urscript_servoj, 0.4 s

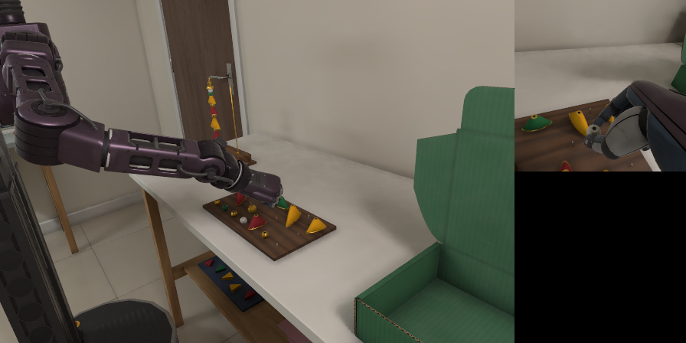R joints -12 71 -5 81 91 -22 26, 456 -475 96, 32 47 -82, 83 -56 0, 4, tips 13 29 104, 13 53 105, 6 37 55, -9 35 49, -18 35 44. Torso joints 711. Base. Camera 110 -1112 458, 42 83 -38, 87 -48 -9
servoj([-0.2079, 1.2331, -0.0956, 1.4201, 1.5909, -0.3925, 0.4468])
rq_move(243)
set_thumb([0.013, 0.029, 0.104])
set_index([0.013, 0.053, 0.105])
set_middle([0.006, 0.037, 0.055])
set_ring([-0.009, 0.035, 0.049])
set_little([-0.018, 0.035, 0.044])
set_torso([0.711])
set_base([0.000, 0.000, 0.0000])

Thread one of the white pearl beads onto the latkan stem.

servoj([-0.0017, 1.2421, -0.2197, 1.6768, 1.2357, -0.5398, 0.8282])
rq_move(255)
set_thumb([0.014, 0.040, 0.100])
set_index([0.015, 0.040, 0.101])
set_middle([0.005, 0.038, 0.054])
set_ring([-0.009, 0.036, 0.047])
set_little([-0.018, 0.035, 0.043])
set_base([0.000, 0.000, -0.0001])
